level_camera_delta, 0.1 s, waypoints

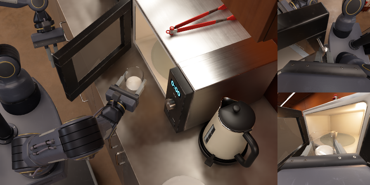R -7 986 699, 46 0 89, 89 0 -46, 66. L -295 945 738, 21 77 -60, -95 0 -32, 12. Camera 2054, 1 84 54, 100 -1 0

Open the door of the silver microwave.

R491499526500498500479 L475500526501511500488
